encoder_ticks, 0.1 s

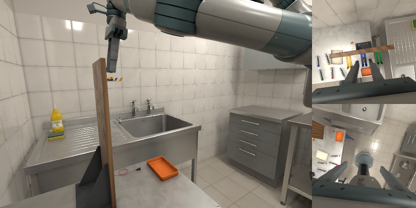R joints 142 10 -86 94 -37 97 -91, 359 54 698, 0 0 -100, 0 -100 0, 128. L joints 112 70 -87 73 -101 114 -96, 550 694 502, 1 17 -99, 100 -8 0, 38. Torso joints 885. Camera -21 871 469, 82 -55 -18, -56 -83 -2
3667,2160,1068,3114,1623,3153,1016,128,3320,2842,1063,2873,903,3348,955,38,885

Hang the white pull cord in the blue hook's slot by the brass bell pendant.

3667,2161,1068,3115,1623,3153,1016,128,3405,2822,993,2903,951,3372,1006,53,885
